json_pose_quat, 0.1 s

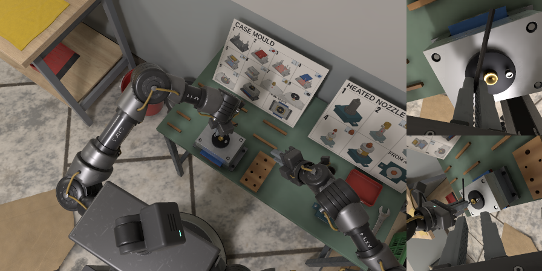R 483 -192 298, 30 64 -71, -30 -64 -71, 18. L 519 44 144, -10 8 -99, -59 -80 0, 5. Base. Camera 82 -179 1347, 30 20 -93, 51 -86 -2
{"right": {"position": [0.483, -0.192, 0.298], "rotation": [0.374, -0.902, 0.198, -0.082], "gripper": 0.018}, "left": {"position": [0.519, 0.044, 0.144], "rotation": [0.020, -0.948, 0.312, 0.061], "gripper": 0.005}, "base": [0.000, 0.000, 0.000]}

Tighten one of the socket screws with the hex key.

{"left": {"position": [0.516, 0.042, 0.144], "rotation": [0.027, -0.902, 0.426, 0.062]}}
